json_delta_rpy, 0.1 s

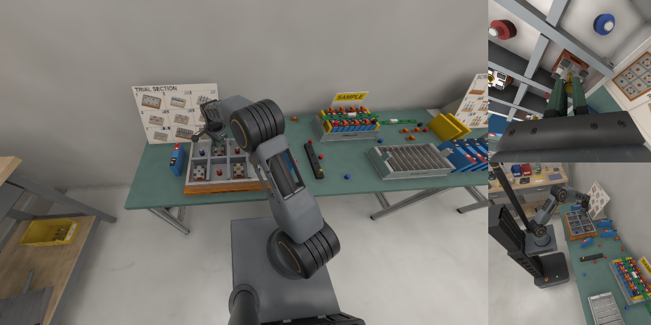R 546 240 118, -1 -1 -100, 73 69 -2, 12. Base. Head -5 56. Camera 11 160 718, 56 -5 -83, -9 -100 0

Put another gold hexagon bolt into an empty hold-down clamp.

{"arm": {"position": {"x": 0.0, "y": -0.3, "z": -1.9}, "grip": 0.00}}
